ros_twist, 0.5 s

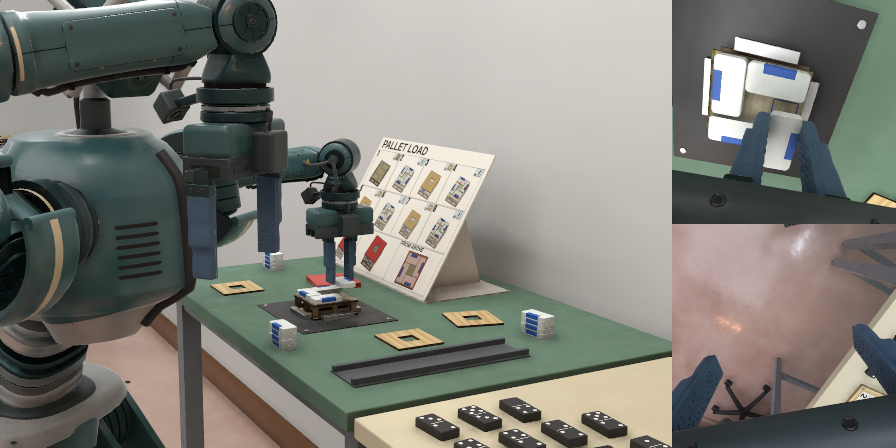R 353 -221 272, 0 0 -100, 0 100 0, 110. L 141 519 66, 0 0 -100, 65 76 0, 25. Base. Camera 775 -974 456, -39 90 -18, 92 39 0

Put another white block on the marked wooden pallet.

right_twist: {linear: {x: 0.000, y: 0.000, z: 0.000}, angular: {x: 0.00, y: 0.00, z: 0.00}}
right_gripper: {position: 0.110}
left_twist: {linear: {x: 0.001, y: 0.005, z: -0.027}, angular: {x: 0.00, y: 0.00, z: 0.01}}
left_gripper: {position: 0.016}
cmd_vel: {linear: {x: 0.000, y: 0.000}, angular: {z: 0.000}}
